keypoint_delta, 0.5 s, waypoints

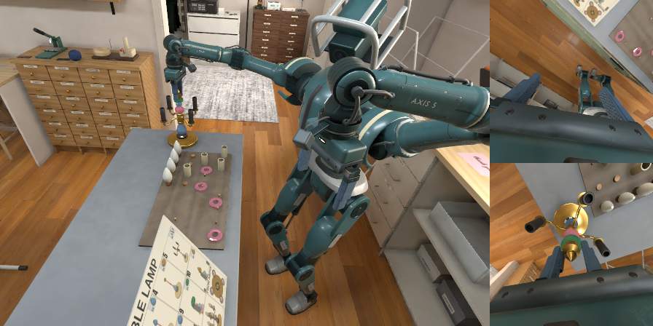R -263 523 1123, 0 100 -1, -20 -1 -98, 37. L 170 362 406, 0 100 0, -40 0 92, 110. Base. Camera 763, 3 62 79, 100 -5 0

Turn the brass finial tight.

R500501500493500464507500536 B500500500
